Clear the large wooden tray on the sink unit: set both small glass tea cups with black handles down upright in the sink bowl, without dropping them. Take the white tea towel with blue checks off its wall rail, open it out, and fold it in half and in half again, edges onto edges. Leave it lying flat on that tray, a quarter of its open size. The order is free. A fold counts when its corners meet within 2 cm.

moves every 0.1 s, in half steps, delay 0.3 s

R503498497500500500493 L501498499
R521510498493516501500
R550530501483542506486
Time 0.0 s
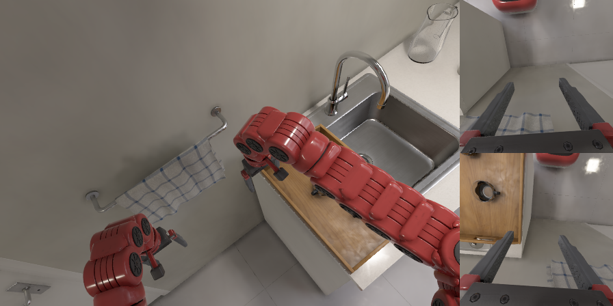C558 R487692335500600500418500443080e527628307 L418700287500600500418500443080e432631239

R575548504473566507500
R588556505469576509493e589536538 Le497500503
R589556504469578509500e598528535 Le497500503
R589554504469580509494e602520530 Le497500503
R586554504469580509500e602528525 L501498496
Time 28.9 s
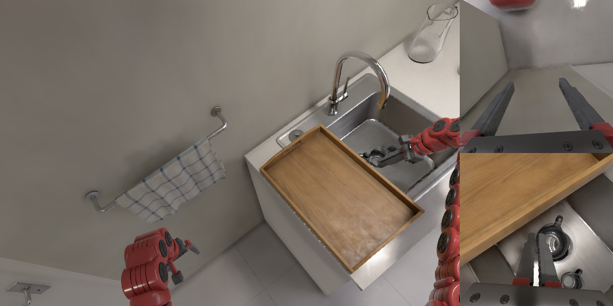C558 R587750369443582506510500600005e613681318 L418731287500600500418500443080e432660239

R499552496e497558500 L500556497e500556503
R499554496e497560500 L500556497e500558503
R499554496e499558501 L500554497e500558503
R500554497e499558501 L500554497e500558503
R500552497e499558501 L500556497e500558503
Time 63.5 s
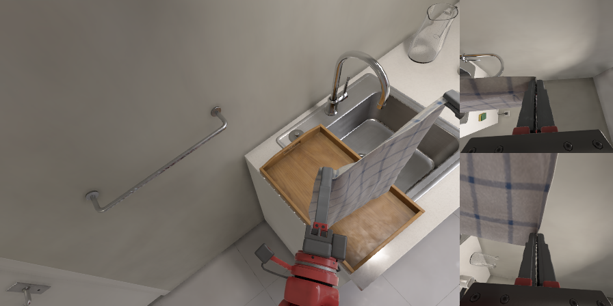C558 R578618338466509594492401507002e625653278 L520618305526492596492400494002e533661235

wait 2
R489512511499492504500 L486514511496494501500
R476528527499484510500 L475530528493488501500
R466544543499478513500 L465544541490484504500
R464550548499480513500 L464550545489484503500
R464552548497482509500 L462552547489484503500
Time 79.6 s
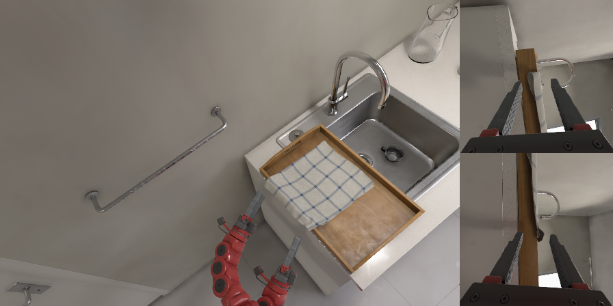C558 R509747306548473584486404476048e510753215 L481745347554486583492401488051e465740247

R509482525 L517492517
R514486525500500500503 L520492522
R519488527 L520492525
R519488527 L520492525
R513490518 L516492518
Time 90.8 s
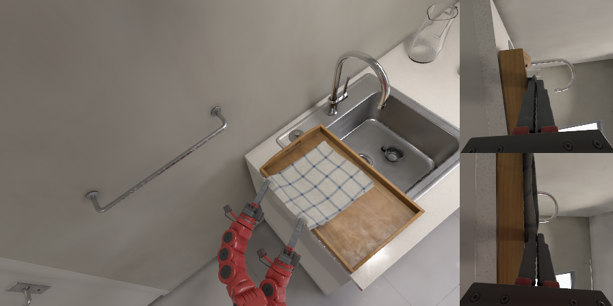C558 R514737319548473583486404476002e510749222 L488738356554487583493401489003e469732255

R501446499e500448503 L501446499e500446503
R501446499e500448503 L500446497e500448503
R501448499e500452503 L500450497e500450503
R500452497e500456503 L500452497e499452501
R500458497e501458504 L503458497e499454504
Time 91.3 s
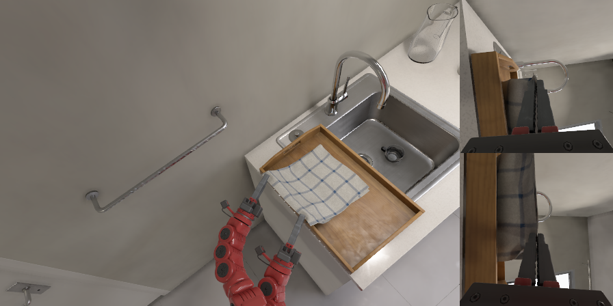C558 R514724319548473583487404476002e510738221 L488725356554487583493401489003e469720255

R500470497e503466506 L503468497e497460506
Re501480507
hold
hold
hold
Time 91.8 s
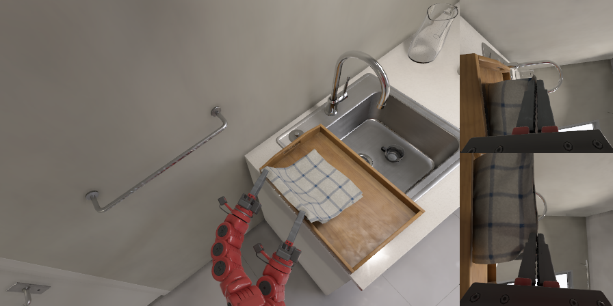C558 R513716318548473583487404476002e511728222 L488717356554487583493401489003e469710255

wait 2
R501496499
R507488507504494496500 L504488504503496503500
R519468530513482490500 L513466518510490513500
R531446551518470484500 L524442532517482520500
R537434562520462483500 L531430539519478521500
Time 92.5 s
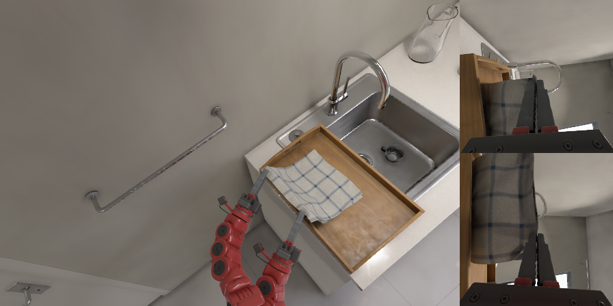C558 R514715319548473583487404476002e511727222 L488716356554487583493401489003e469709255

R540430565517460486500 L531424539518474515500
R540430565513458490500 L527424535518472510500
R543430562508460497500 L524428530516470504500
R544430561504460501500 L523428525514470500500
R548428559501460507500 L521426521511470497500
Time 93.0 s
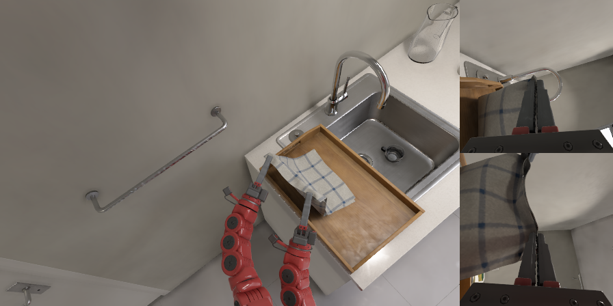C558 R520704331525458587484409461002e522733224 L493704364544484588508403478003e474710255

R548428559499458510500 L520428517507470493500
R550428558497458511500 L520428514504468490500
R550430555496456513500 L520432511500466486500
R551432548494456511500 L523436506497466483500
R553438541493454510500 L524440493494464483500
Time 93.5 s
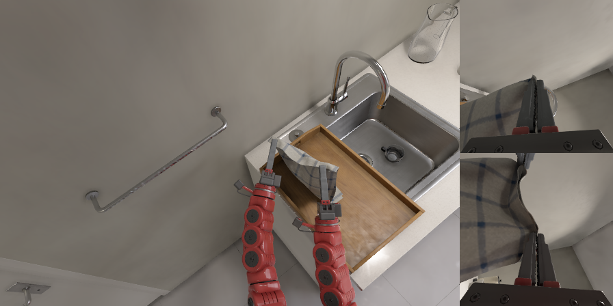C558 R530689345500456590500410456002e536736235 L497689369524476594513405473003e483711255

R555444529492456509500 L531442474491466483500
R558454515487456507500 L539450452490470485500
R559462502486456503500 L545454435489474483500
R559468494483460497500 L550462420487478485500
R561472490482464493500 L553470415486482483500
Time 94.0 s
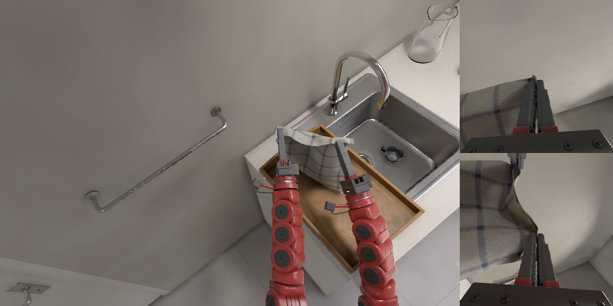C558 R541676355475459588520409464002e556734253 L503677369498479598507403479003e495706255

R559472485479468487500e561474529 L556474412481488482500e525484480
R554472483477470480500e591446556 L553478412480492480500e525480483
R547476481476472476500e599436556 L546480413479494482500
R538482481474474472500 L542484415480496483500
R528488477473480470500 L536488421480498486500
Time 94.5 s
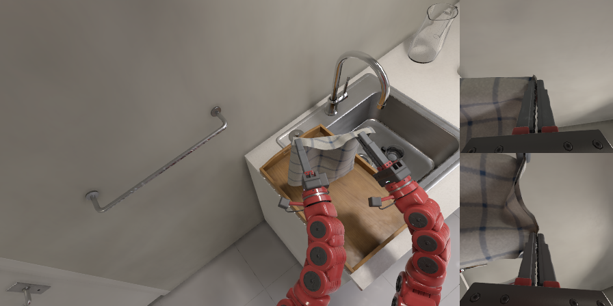C558 R554670354451472582525405482002e581727264 L514670352483491598497401490003e501701248

R517494474472482469500 L529492422480500486500
R508496474470484468500 L526496425480500486500
R505500475469484469500 L524498425480502486500
R504500473469486469500e571408536 L524498428480502489500
R505498475473488470500e567414526 L518498436482502490500
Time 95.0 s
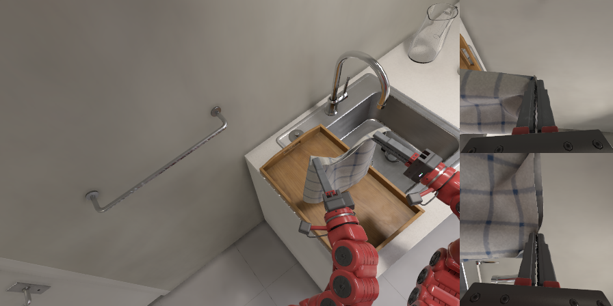C558 R561668350434499575506400504002e600713275 L523668335482507598486401505003e505696245

R506498483483494480500e547442515 L514498457
hold
hold
hold
hold
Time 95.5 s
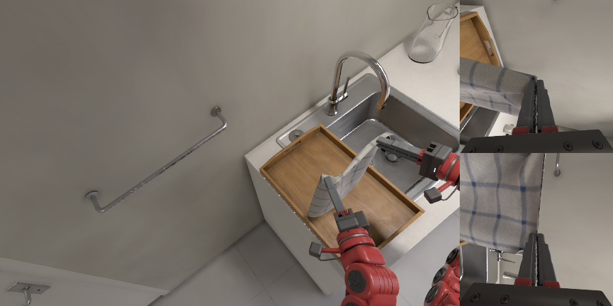C558 R562668346430526567485404522002e613696282 L528668322485520597479404517003e508692243

hold
hold
hold
hold
hold
